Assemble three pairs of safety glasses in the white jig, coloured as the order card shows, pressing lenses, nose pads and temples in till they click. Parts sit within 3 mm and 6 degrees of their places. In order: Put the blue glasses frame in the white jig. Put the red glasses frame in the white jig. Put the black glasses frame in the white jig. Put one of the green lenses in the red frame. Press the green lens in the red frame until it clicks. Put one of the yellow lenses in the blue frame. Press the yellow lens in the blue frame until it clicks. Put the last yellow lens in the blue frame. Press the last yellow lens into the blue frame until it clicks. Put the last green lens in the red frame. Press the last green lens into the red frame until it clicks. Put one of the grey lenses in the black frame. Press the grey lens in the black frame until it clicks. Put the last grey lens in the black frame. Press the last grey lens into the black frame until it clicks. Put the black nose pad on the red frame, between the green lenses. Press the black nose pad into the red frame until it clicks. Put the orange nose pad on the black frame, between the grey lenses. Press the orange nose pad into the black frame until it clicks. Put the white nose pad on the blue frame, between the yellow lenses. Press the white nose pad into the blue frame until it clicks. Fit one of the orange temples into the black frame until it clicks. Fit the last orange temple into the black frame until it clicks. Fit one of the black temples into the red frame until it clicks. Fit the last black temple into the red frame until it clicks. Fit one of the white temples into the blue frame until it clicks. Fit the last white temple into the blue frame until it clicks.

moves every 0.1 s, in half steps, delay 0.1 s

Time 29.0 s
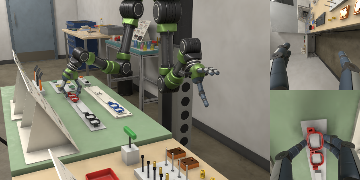C518 R407640652500600500590500543040t500471645i512529646m488528647e476617719 L572596524524531408492595530126t500575645i512426647m488426647e543621631

R523462501
R542450498
R570446496
R596450495
R615464494
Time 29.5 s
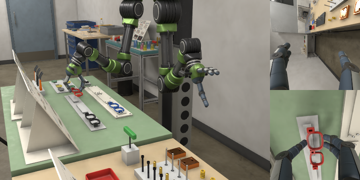C518 R414632651500600500590500543040t500471645i512529646m488528647e477617718 L572596524524531408492595530126t500575645i512426647m488426647e543621631

R626478493
R628494492
R626508493
R612524493
R591536495
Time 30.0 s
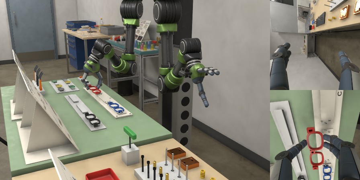C518 R443630649499600500590501543040t500471645i512529646m488528647e488620724 L572596524524531408492595530126t500575645i512426647m488426647e543621631

R562540499
R537536501499500498500
R518522502
hold
R501502502
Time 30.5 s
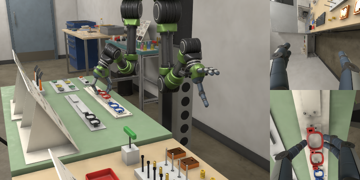C518 R451636649500600500590500543040t500471645i512529646m488528647e491620729 L572596524524531408492595530126t500575645i512426647m488426647e543621631

hold
hold
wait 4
R501502502
R501508502499498498500
R503514501
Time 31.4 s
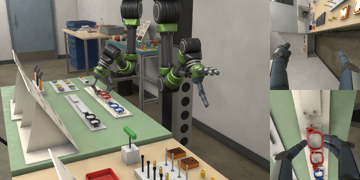C518 R451637648500600500590500543040t500471645i512529646m488528647e491620729 L572596524524531408492595530126t500575645i512426647m488426647e543621631

R501518502501498497500
R501516502
R501512502
R501506502
hold
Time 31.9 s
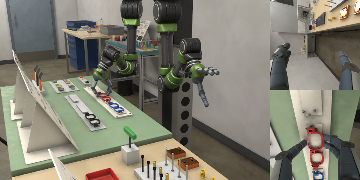C518 R451640648502600500590498544040t500471645i512529646m488528647e491621730 L572596524524531408492595530126t500575645i512426647m488426647e543621631

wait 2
Rt500504499i500496499m500496499
Rt500501500i500499500m500499500
Rt500498500i500501500m500502500
Rt500497500i500503500m500503500
Rt500496500i500504500m500504500
Rt500496500i500505500m500505500
hold
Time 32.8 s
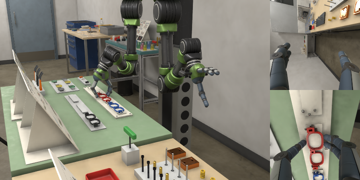C518 R451640648502600500590499544049t500466645i512533646m488533647e491621730 L572596524524531408492595530126t500575645i512426647m488426647e543621631

Rt500498500i500502500
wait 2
R500490500
R499478496t500497500i500502500m500502500
R499462477
R498450455i500502500
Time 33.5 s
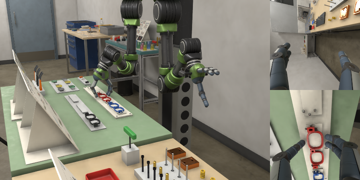C518 R451638647502600500590499544055t500463645i512535646m488536647e491620727 L572596524524531408492595530126t500575645i512426647m488426647e543621631

R496448423
R492452396
R491462378
R490470369498502501500
R490478366
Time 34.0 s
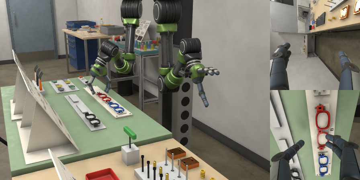C518 R450629628502600501590498544057t500462645i512536646m488536647e485614705 L572596524524531408492595530126t500575645i512426647m488426647e543621631

R490482366
R491488363
R491492363498500501500
R489498364
R489504364
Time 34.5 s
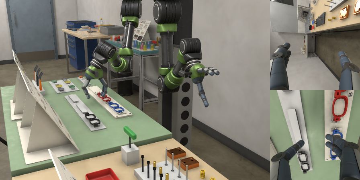C518 R448626602501600501590499543057t500462645i512536646m488536647e482604686 L572596524524531408492595530126t500575645i512426647m488426647e543621631

R491512370497500502500
R493520384
R495524411
R495524440
R498516470
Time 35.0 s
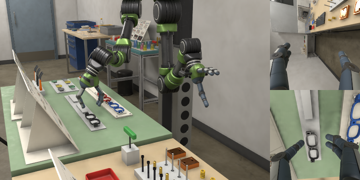C518 R446630574500600501590499543057t500462645i512536646m488536647e479582665 L572596524524531408492595530126t500575645i512426647m488426647e543621631

R499508488
hold
hold
hold
hold
hold
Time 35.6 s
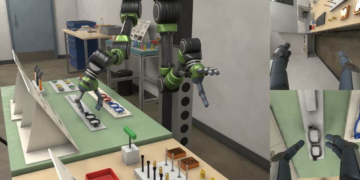C518 R445632571500600500590500543057t500462645i512536646m488536647e479580663 L572596524524531408492595530126t500575645i512426647m488426647e543621631

hold
R499508503
R501520502
R500534500
R500540500500500500500
R501538502
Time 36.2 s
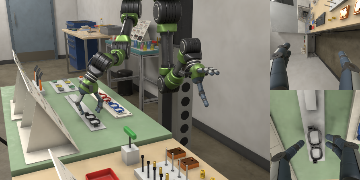C518 R445637571500600500590500543057t500462645i512536646m488536647e479580663 L572596524524531408492595530126t500575645i512426647m488426647e543621631

R499528503
R501516504
hold
hold
Rt500504500i500496500m500496500
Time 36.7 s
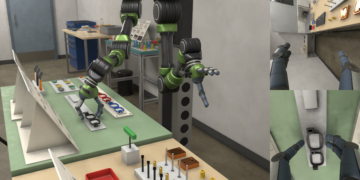C518 R445641571500600500590500543057t500462645i512536646m488536647e479580663 L572596524524531408492595530126t500575645i512426647m488426647e543621631

Rt500505500i500495500m500495500
Rm500495500
Rt500505500i500495500m500495500
Rt500504500i500495500m500495500
Rt500504500i500495500m500495500
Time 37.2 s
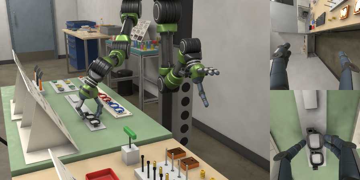C518 R445641571500600500590500543046t500468645i512531646m488531647e479580663 L572596524524531408492595530126t500575645i512426647m488426647e543621631

Rt500504500i500495500m500495500
Rt500501500i500499500m500499500
Rt500504499i500498499m500497499
Rt500508498i500495498m500495498
Rt500509498i500494499m500493498
Ri500494499
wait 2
R501488504
R501478512
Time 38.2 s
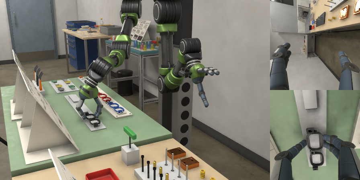C518 R445641571500600500590500543041t500470645i512528646m488528646e479580663 L572596524524531408492595530126t500575645i512426647m488426647e543621631

R499464530
R496456554
R491456586
R488462610
R486470628
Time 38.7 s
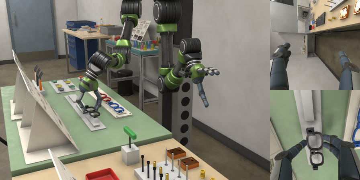C518 R444633583500600499590500543041t500470645i512528646m488528646e479592674 L572596524524531408492595530126t500575645i512426647m488426647e543621631

R488476634
R487482640
R487486640
R486490638
R486492638
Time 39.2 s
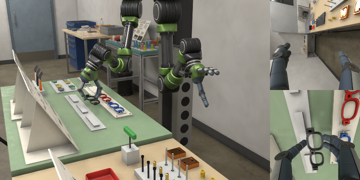C518 R441629611500600499590500543041t500470645i512528646m488528646e480608694 L572596524524531408492595530126t500575645i512426647m488426647e543621631

R486494638
R487494640
R486496638
R486498638
R486500638
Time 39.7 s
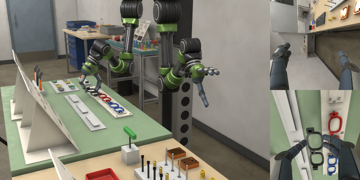C518 R438628639500600499590500543041t500470645i512528646m488528646e483617715 L572596524524531408492595530126t500575645i512426647m488426647e543621631

R486502638
R486504638
R486506638
R488510637
R488514634
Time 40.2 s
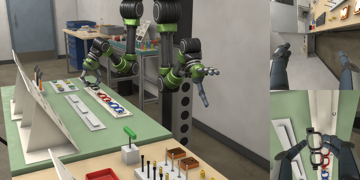C518 R434629668500600499590500543041t500470645i512528646m488528646e491621735 L572596524524531408492595530126t500575645i512426647m488426647e543621631

R489524622
R492534605
R495536574
R497532546
R499520523
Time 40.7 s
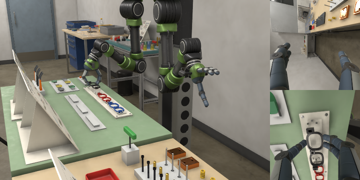C518 R432635688500600500590500543041t500470645i512528646m488528646e503620747 L572596524524531408492595530126t500575645i512426647m488426647e543621631

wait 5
R500500500
hold
hold
hold
hold
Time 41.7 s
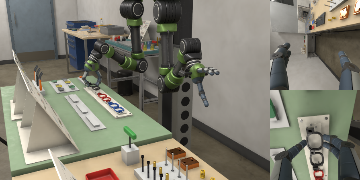C518 R432636689500600500590500543041t500470645i512528646m488528646e504620748 L572596524524531408492595530126t500575645i512426647m488426647e543621631

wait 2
R501504502
R501508502
R501516502
R501518502499500498500
R502518503
R502514503
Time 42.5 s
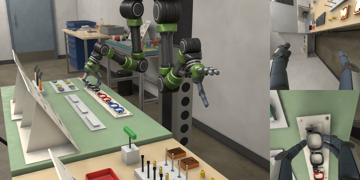C518 R432639689501600500590499543040t500471645i512528646m488528646e505620749 L572596524524531408492595530126t500575645i512426647m488426647e543621631

hold
hold
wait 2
Rt500504499i500497499m500497499
Rt500499500i500499500m500499500
Rt500498500i500502500m500501500
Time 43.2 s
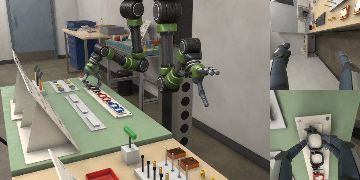C518 R432640689501600500590499543041t500470645i512528646m488529646e506620750 L572596524524531408492595530126t500575645i512426647m488426647e543621631

Rt500497500i500503500m500503500
Rt500497500i500504500m500504500
Rt500497500i500504500m500504500
Rt500497500i500504500m500504500
hold
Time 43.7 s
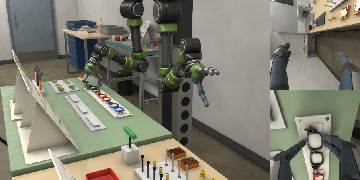C518 R432640689501600500590499543050t500466645i512533646m488532646e506620750 L572596524524531408492595530126t500575645i512426647m488426647e543621631

hold
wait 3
R501492502
R501480502
R501462502
R501446502
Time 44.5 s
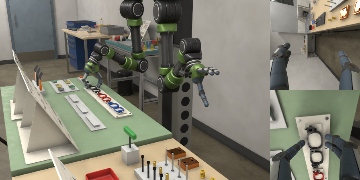C518 R432638689501600500590499543053t500465645i512535646m488535646e505620749 L572596524524531408492595530126t500575645i512426647m488426647e543621631

R501444502
R500452500
R501470502
hold
hold
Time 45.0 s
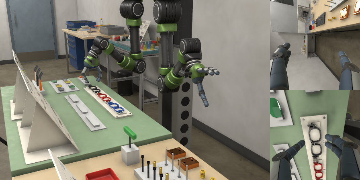C518 R432629689501600500590499543053t500465645i512535646m488535646e501621745 L572596524524531408492595530126t500575645i512426647m488426647e543621631

hold
hold
B500497500
B500488500
B500476500
B500464500
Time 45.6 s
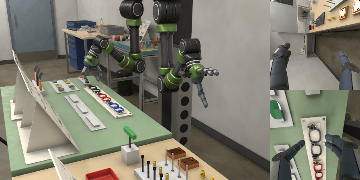C518 R431629692501600500590499543053t500465645i512535646m488535646e499621749 L570597527524532408492595531126t500575645i512426647m488426647e541621635

B501453499
B501444499
B500438499
B500436500
B501436499
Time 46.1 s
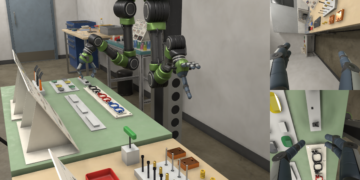C518 R417629721501600500590499543053t500465645i512535646m488535646e486621777 L556595556524531408492595530126t500575645i512426647m488426647e529621662

R502498499 B501438499
B500443499
B500451500
B500461500
B500472500
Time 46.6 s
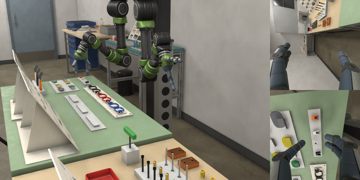C518 R405629745501600499590499543053t500465645i512535646m488535646e475621799 L544595580524531408492595530126t500575645i512426647m488426647e518621684

B500485500
hold
hold
hold
hold
